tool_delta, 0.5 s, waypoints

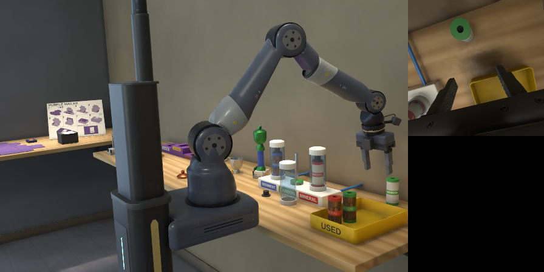R 543 360 1362, 16 98 10, 53 0 -84, 70. Base. Camera 503, -1 16 99, 100 5 0

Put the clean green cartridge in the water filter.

R572495523499509500500 B500500500
